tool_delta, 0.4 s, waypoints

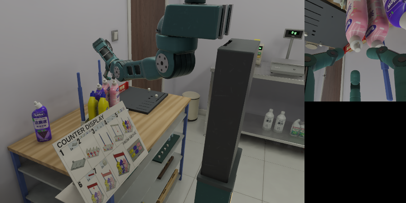R -222 429 1329, -9 78 62, -91 -31 26, 45, tips 0 -31 153, 27 15 152, -27 16 152. Base. Camera 718, 1 41 91, 100 -2 0

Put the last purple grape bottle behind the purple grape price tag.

R483510476500500500501t500500500i500500500m500500500 B500500500
